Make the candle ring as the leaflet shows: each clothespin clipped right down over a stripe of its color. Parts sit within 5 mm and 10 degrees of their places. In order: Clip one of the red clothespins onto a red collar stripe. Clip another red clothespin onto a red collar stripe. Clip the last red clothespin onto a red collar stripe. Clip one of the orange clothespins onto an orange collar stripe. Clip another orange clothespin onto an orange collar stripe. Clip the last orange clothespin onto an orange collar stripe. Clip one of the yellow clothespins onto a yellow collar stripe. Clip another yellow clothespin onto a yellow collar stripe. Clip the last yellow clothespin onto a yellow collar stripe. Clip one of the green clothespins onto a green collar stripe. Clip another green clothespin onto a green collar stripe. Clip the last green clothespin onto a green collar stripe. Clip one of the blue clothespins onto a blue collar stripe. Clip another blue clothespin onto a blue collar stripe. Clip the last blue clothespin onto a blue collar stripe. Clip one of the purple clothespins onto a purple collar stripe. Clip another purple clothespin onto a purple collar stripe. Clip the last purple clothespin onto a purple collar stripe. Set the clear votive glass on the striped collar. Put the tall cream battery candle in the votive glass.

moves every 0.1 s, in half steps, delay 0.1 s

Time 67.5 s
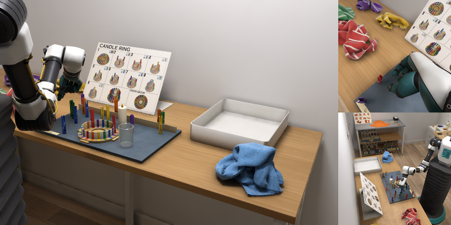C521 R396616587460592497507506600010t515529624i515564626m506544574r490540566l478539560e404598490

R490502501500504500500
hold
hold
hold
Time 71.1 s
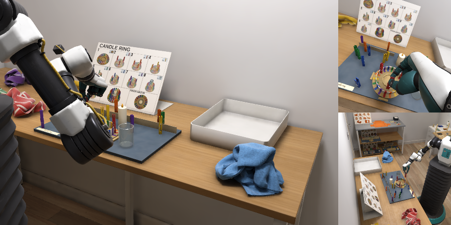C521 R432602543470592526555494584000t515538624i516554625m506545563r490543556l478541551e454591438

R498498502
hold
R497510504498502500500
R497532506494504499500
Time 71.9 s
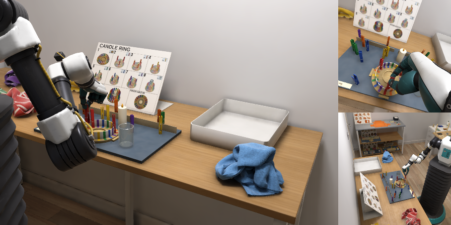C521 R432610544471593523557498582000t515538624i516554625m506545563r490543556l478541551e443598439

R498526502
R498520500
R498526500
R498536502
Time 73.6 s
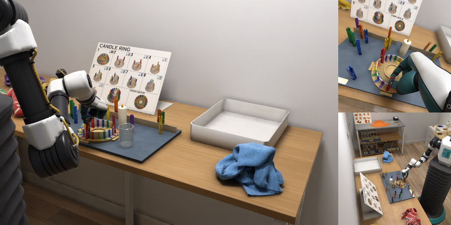C521 R432623544471593522558499582000t515538623i516554625m506545563r490543556l478541551e435600436

Rt500499500i500499500
Rt500498500i500502500
Rt501498500i500503500
Rt500493500i499509499m500500502r500499502l500499501
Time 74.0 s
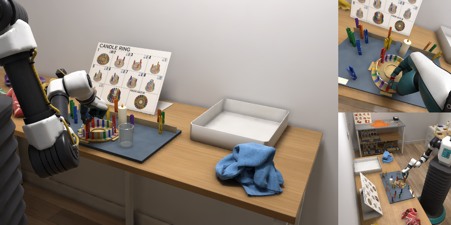C521 R432623544471593522558499582002t515535624i516557625m506545563r490543556l478541551e435600436

Rt500491500i499510500m500499506r500497503l501497503
Rt500494500i499507500m500499504r500498506l501498505
Rm500499507r500499504l500499503
R498490502r500500503l500500502
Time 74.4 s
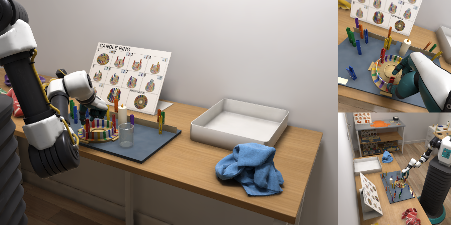C521 R432623544471593522558499582013t515527624i515566625m506544568r490540561l479539555e435600436

R498478502m500500505r500500502l501499502
R496462512498492498500t500503500i500498500m500500503r500500504l501500504
R490448531495480495500t501508499i501493499m500500501r500501502l500501502
R484452558491462491500t500502500i500498500m500500501r500500502l500501502
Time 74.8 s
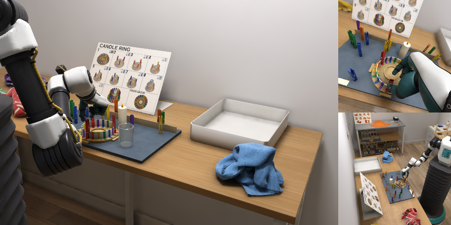C521 R432619545471593521555499583011t515529624i515566625m506543574r490540564l479538558e437600437

R476468585490444486500t501506498i501493498m500500499r500500499l500500499
R471488605489430480500t499500500i500499500m500500501r500500501l500500501
R466496612491424479500t500505499i500495499m500500498r500500499l500500499
R465498608495424477500t500508498i501493498m500500497r500500497l501500497
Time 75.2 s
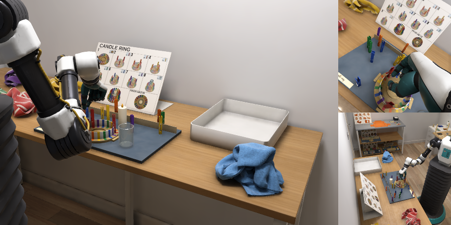C521 R428614561476597504521501598004t515533623i516561624m506543574r490540565l478539559e437601458

R465500606497424477500t500496501i499504501m500500501r500500501l500500501
R465500602501424476500l500500502
R466502600503424476500r500500502l500500502
R468502597507426477500r500500501
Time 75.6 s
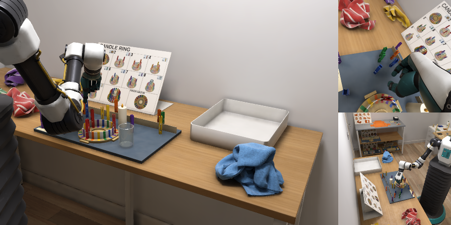C521 R422615581491599494472504596007t515531624i515563625m507543574r490540565l478539559e427597485

R469502591509430479500
R472504583511436481500
R473504575512440484500
R476504567512446486500
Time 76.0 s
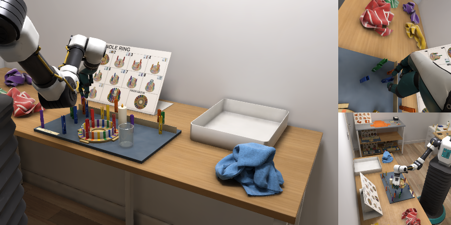C521 R417616598506600498433506574009t515530624i515564625m507543574r490540566l479539559e418586506

R480504558512454490500
R484504542509464491500
R490504525507476495500
R492502511505486497500
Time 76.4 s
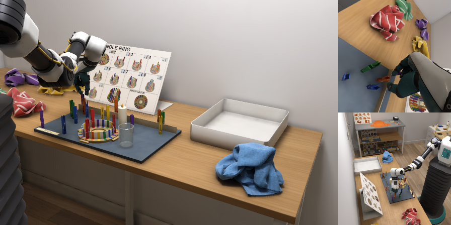C521 R414618609512599507415507552009t515530624i515564625m507543574r490540566l479539559e414573518

R495498503
hold
hold
hold
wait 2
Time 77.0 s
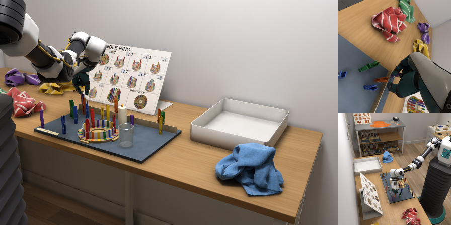C521 R414618611513599508413507549009t515530624i515564625m507543574r490540566l479539559e414570520

R501496496
R501496494
hold
hold
hold
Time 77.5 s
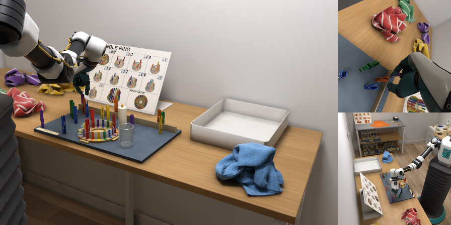C521 R414618610513599508413507549009t515530624i515564625m507543574r490540566l479539559e414570520

R496504497
R496514497500502500500
R494524497
R496528497t500504500i501496500
R496522497
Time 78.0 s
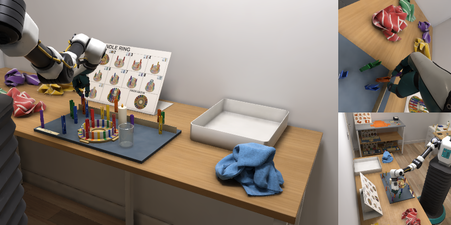C521 R414621610513599508413507550009t515530624i515564625m507543574r490540566l479539559e414570520

R498512498i500495500
Rt500503500i500496500
Rt499503500i500496500
Rt500503500i501495500
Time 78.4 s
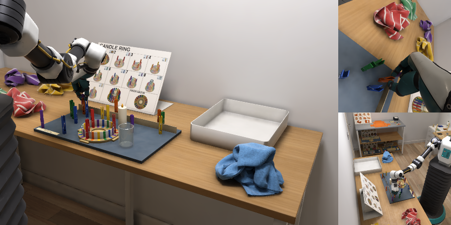C521 R414625610513599508414507550003t516534624i516559625m507543574r490540566l479539559e413570520

Rt500502499i501496499
Rt501508497i501491496m500500497r500500498l500500498
R499492496t502514495i502487494r500500497l501500497
R501484496t501515495i502487495m500500497r500500497
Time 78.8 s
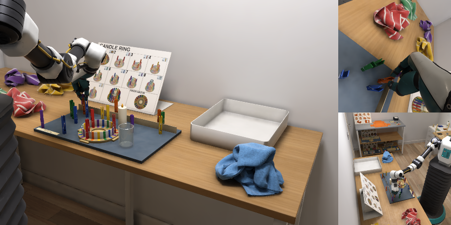C521 R414625610513599508414507550001t515534624i516556625m506543574r490540565l479539559e413570520

R500460498m500500497r500500497l501501497
R498428498t501512496m500500497r500500497
R499398492502502500500i502487495m500500497r500500497l500500498
R503384478m500500497r500500497l500500498
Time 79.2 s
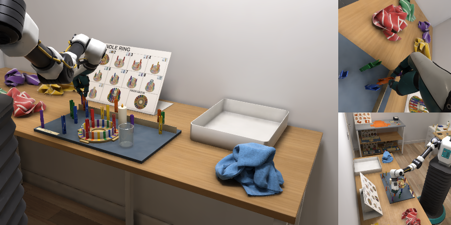C521 R414618611513599508414507550000t515537623i516555625m507544570r490540561l479540555e414570520

R510398461502506502500
R514422443501508504500t502512496m500500497r500501498l500501498
R520454428501512504500
R524474417503512505500i502488495m500500497r500501498
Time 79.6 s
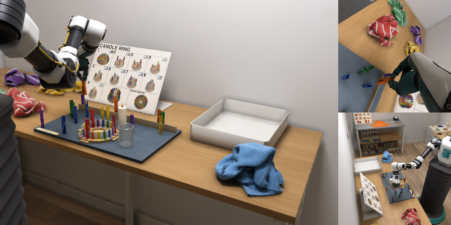C521 R415600605512599510415505553000t515537623i516554625m507544566r490540558l479540553e417575516

R525488407503514506500
R529500397503516508500m500501498r499501499l500501499
R532510387503516508500
R533520381505518509500
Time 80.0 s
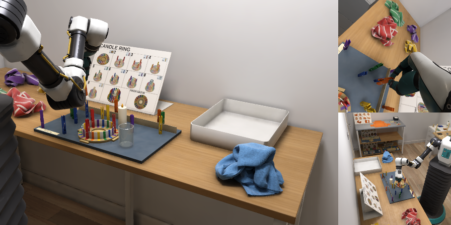C521 R420597588509599512420500560000t516538623i516554625m507544564r490541557l479541552e427587502

R527522395505514507500r500502499
R519522422503512505500
R508514455501506504500
R501508480
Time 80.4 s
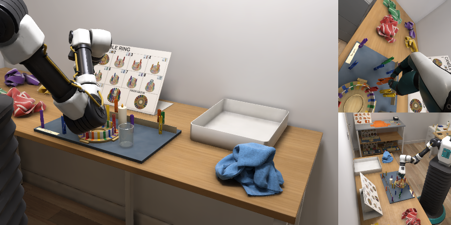C521 R426601569507599515427495568000t516538623i516554625m507545563r490543556l478542551e445592478

hold
R498500502498500500500
hold
hold
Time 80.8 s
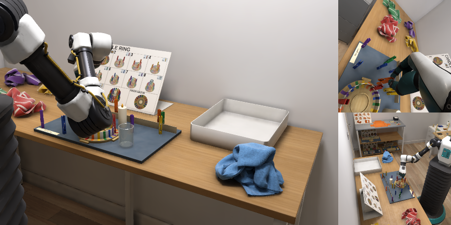C521 R427602566506599514428494569000t516538623i516554625m507545563r490543556l478542551e448592474

R498518500498498498500
R500540502496498497500
R498558502496496497500
R498556502498498498500
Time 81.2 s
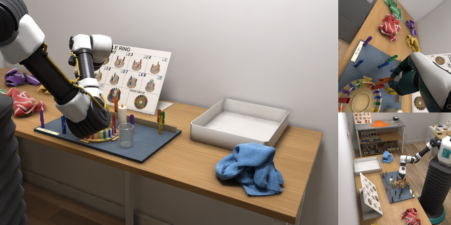C521 R427606566506599513427496568000t516538623i516554625m507545563r490543556l478542551e446593475

R498544500
R498530500
R498518500
R498520500
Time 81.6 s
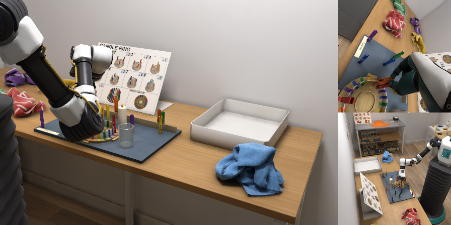C521 R427615567507599512426497568000t516538623i516554625m507545563r490543556l478542551e443596473

R498530500
R496540499
R496530497
hold
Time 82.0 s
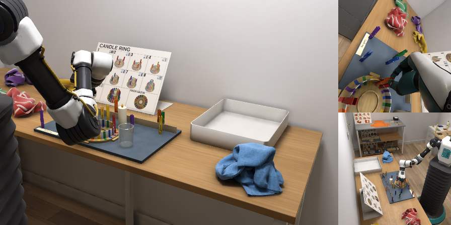C521 R427621567507599512426497568000t516538623i516554625m507545563r490543556l478542551e440597471

hold
Rt502509497i502491497
R500500500t501503499i501497499
Rt500499500i500501500
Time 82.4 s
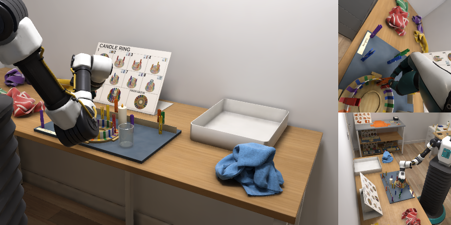C521 R427623567507599512426497568000t516538623i516554625m507545563r490543556l478542551e440597471

Rt500497500i499502500
Rt500496500i499504500
Rt500492500i499509499m500498503r500498504l500498504
Ri499509500m500497505l500499503
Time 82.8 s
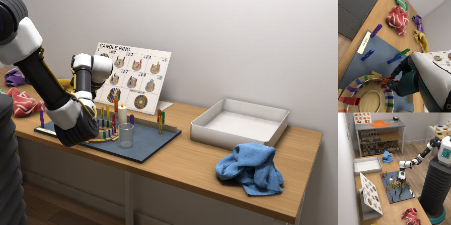C521 R427623567507599512426497568003t516534623i516558625m507545563r490543556l478542551e440597471

Ri499506500m500499507r500498507l501498506
R496494499r500500504
R496482499t499500501m500500504r500500504l501499504
R502466500t499504501i500496501m499501505r500499504l500500503
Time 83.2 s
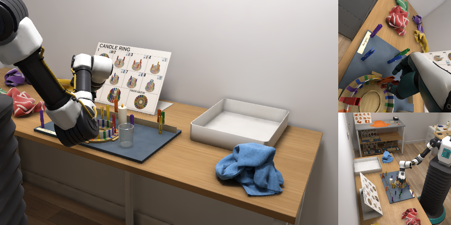C521 R427623567507599512426497568013t516527624i515567625m507543570r490541563l479539557e440597471

R522444505498504498500i500496500r500499503
R547434511497508495500t500501500i500498500l500500501
R586446520495514493500t501506499i501495499m500500499r500500499l500500499
R621472527493520493500t500501500i500499500m501500500r500501500l501500500
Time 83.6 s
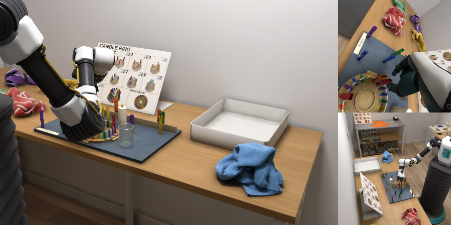C521 R431615568509599511428499569008t515530625i515563625m506544574r490540566l479539560e445594473

R641494532491524493500t501505499i501495499m500500499r500500499l500500499
R645504533491526493500t500499500i500501500m500500501r500500501l500500501
R643508534491526491500
R641510532491524491500
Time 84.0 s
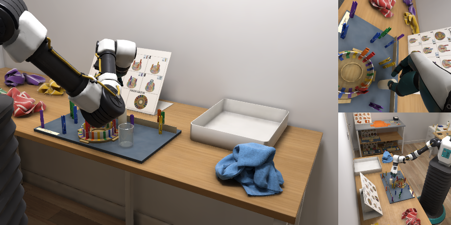C521 R456612573514599504438506579003t516534624i516560625m506544574r490540566l479539559e457584478

R631512531491522493500
R623514527491520493500l500500499
R604514523493518493500
R582514518495514493500
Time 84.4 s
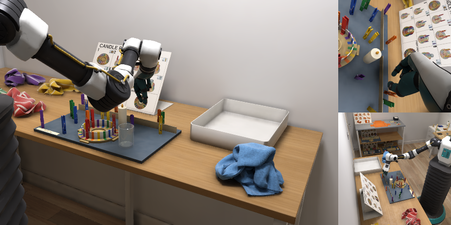C521 R482615579518598495451513586006t515532624i516562625m506544575r490540566l478539560e459576489

R557510512497510495500
R533508507497506495500
hold
hold
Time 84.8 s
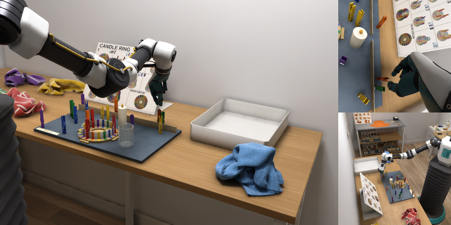C521 R495618582519598490459517589006t515532624i516562625m506544575r490540566l478539559e457570498

R496496497
hold
hold
R496504497
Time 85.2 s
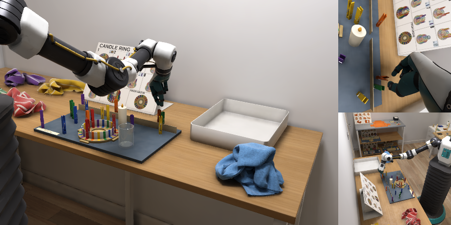C521 R496618582520597490459518589006t515532624i516562625m506544575r490540566l478539559e457570499

R496514497502500500500
R497526495
R497530495t500504500i500497500
R497524495
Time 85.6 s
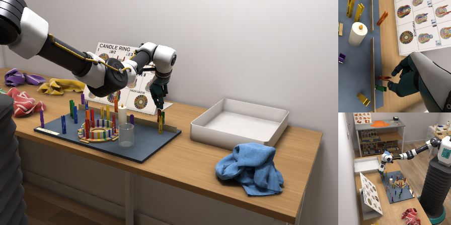C521 R496622582520597490459517590006t515532624i516562625m506544575r490540566l478539559e456570498

R496514497500500500500t500504500i500496500
Rt500504500i500496500
Rt500502499i500498499r500500499
Rt500508497i501493497m500500498r500500498l501500499
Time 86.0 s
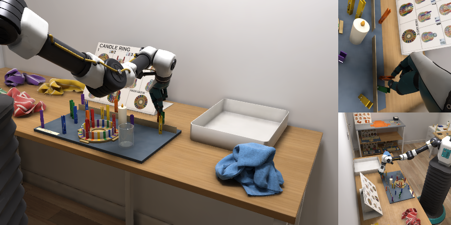C521 R496625582520597490459517589001t515536625i516559626m506544575r490540566l478539559e455571499

Rt501513495i502488495m500500497r500500497l501500497
Rt501514495i502487495m500500497r500500497
Rm500500497r500500497l501500497
Rt502511496m500500497r500500497
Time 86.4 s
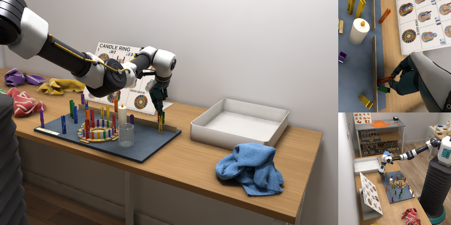C521 R495625582520597490459517589000t515538623i516557624m506544572r490540563l479539557e455571499

R497494495m500500497r500500497l501501498
Rm500500497r500500497l500500498
hold
Rm500500497r500501497l500500498
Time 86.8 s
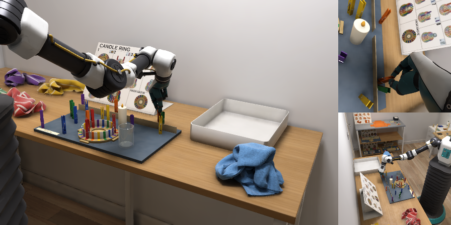C521 R495625582520597490459517590000t515539623i516557624m507544568r491540560l479539554e455571499

hold
Rm500500497l500501499
R496492497m500500497r499501499l500501499
R498486498
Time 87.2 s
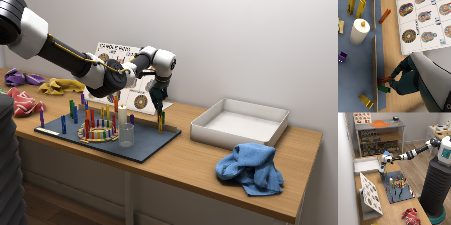C521 R495625582520597490459517589000t515539623i516557624m507544565r491541557l479540552e455571499

R498466498
R498440498m500501499r500501499l500501499
R497410495
R495386493500502502500
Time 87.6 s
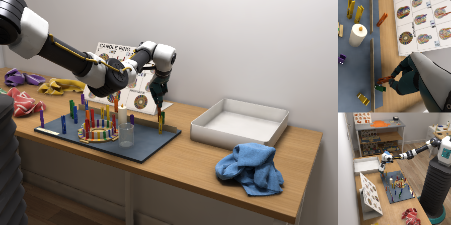C521 R495618582520597490459517590000t515539623i516557624m507545563r490542556l478541551e457570498

R486392488502506502500
R469424477504510503500
R452462465504514503500
R439480459506518503500
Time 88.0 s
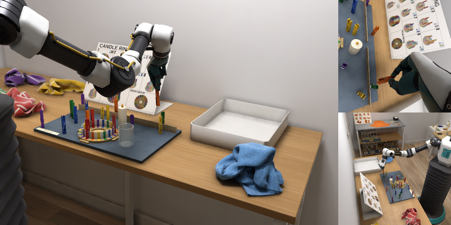C521 R492601579519598491463516591000t515539623i516557624m507545563r490542556l478541551e462568494

R434486454506522503500
R426490449508524503500
R419492444508526503500
R409494441510526503500
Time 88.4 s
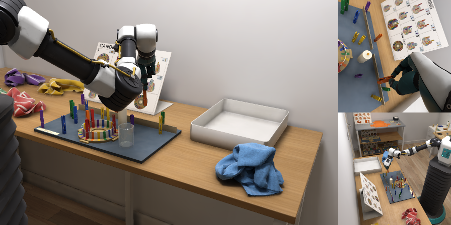C521 R480599571517598493476511596000t516539623i516556624m507545563r490542556l478541551e468572478

R402496436510530503500
R393500430512532504500
R389504430512534502500
R394504433510532501500
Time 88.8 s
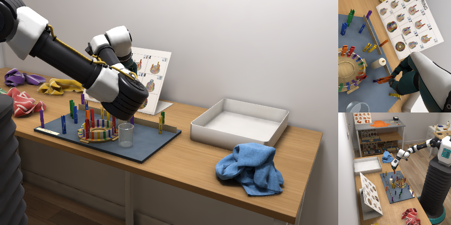C521 R461599558514599497495504600000t516539623i516556624m507545562r490542556l478541551e473572462

R409504443508530501500
R424504453506524499500
R435506461506520499500
R442506466504518499500
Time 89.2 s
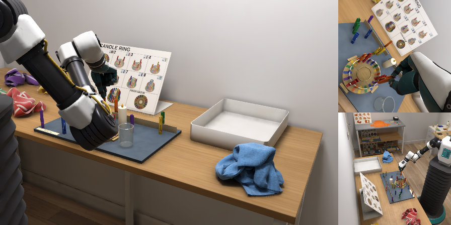C521 R445600548514599501514497599000t516539623i516556624m507545562r490542556l478541551e454592457

R451508473502514498500
R462508481502510498500
R477506489500506498500
R489502494
